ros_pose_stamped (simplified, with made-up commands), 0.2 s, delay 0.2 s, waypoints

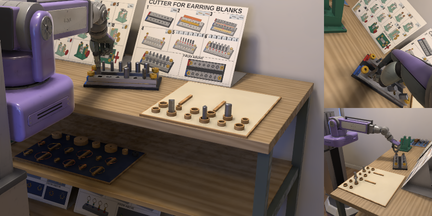R 632 152 86, -1 -1 -100, 93 37 -1, 0, tips 15 37 122, 16 62 122, 7 33 74, -8 28 67, -16 30 59. Base. Camera -864 -854 626, 83 42 -37, 45 -89 1
pose: {position: {x: 0.6316, y: 0.1522, z: 0.0863}, orientation: {x: -0.560, y: -0.829, z: 0.006, w: 0.004}}
gripper: {position: 0.0000}
thumb: {thumb_x: 0.0148, thumb_y: 0.0369, thumb_z: 0.1220}
index: {index_x: 0.0158, index_y: 0.0619, index_z: 0.1220}
middle: {middle_x: 0.0067, middle_y: 0.0326, middle_z: 0.0737}
ring: {ring_x: -0.0077, ring_y: 0.0284, ring_z: 0.0673}
little: {little_x: -0.0165, little_y: 0.0303, little_z: 0.0592}
base: {forward: 0.0000, left: 0.0000, turn_left: 0.000}

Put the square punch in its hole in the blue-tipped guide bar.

pose: {position: {x: 0.6305, y: 0.1510, z: 0.0864}, orientation: {x: -0.560, y: -0.829, z: 0.006, w: 0.004}}
thumb: {thumb_x: 0.0157, thumb_y: 0.0453, thumb_z: 0.1192}
index: {index_x: 0.0166, index_y: 0.0553, index_z: 0.1208}
middle: {middle_x: 0.0066, middle_y: 0.0323, middle_z: 0.0741}
ring: {ring_x: -0.0081, ring_y: 0.0282, ring_z: 0.0671}
little: {little_x: -0.0159, little_y: 0.0305, little_z: 0.0603}
base: {forward: 0.0000, left: 0.0001, turn_left: 0.001}
